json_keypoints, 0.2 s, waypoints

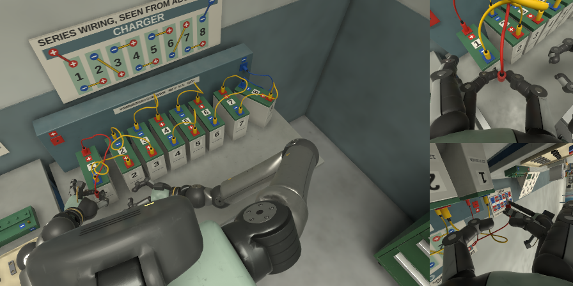R 491 -48 948, 59 78 -20, -77 62 16, 24, tips 0 -22 129, 23 102 129, 0 20 130, -23 99 132. L 540 48 970, 63 -45 -63, -65 -75 -12, 9, tips 0 15 144, 23 -80 145, 0 -12 146, -23 -84 143. Base. Camera -35 -39 1918, 48 -31 -82, -51 -86 2
{"right": {"points": [420.6, -142.0, 971.1, 508.3, -61.6, 944.1, 474.5, -34.4, 951.0], "thumb": [0.0, -21.6, 128.8], "index": [23.0, 102.3, 129.5], "middle": [0.0, 19.9, 130.0], "ring": [-23.0, 98.9, 132.5]}, "left": {"points": [464.2, 101.6, 1045.8, 530.2, 36.9, 968.0, 549.1, 58.4, 971.5], "thumb": [0.0, 15.0, 144.2], "index": [23.0, -79.6, 144.6], "middle": [0.0, -11.6, 145.8], "ring": [-23.0, -83.6, 143.3]}, "base": [0.0, 0.0, 0.000]}

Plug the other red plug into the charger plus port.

{"right": {"points": [422.3, -172.0, 993.9, 502.6, -94.2, 944.7, 469.5, -65.3, 957.7], "thumb": [0.0, -22.8, 128.8], "index": [23.0, 102.9, 128.7], "middle": [0.0, 20.9, 130.0], "ring": [-23.0, 102.9, 128.5]}, "left": {"points": [477.6, 119.5, 1045.0, 546.0, 59.3, 966.3, 560.4, 72.2, 971.4], "thumb": [0.0, -6.9, 133.5], "index": [23.0, -79.3, 144.7], "middle": [0.0, 19.1, 128.4], "ring": [-23.0, -88.5, 139.7]}, "base": [0.0, -0.1, 0.000]}
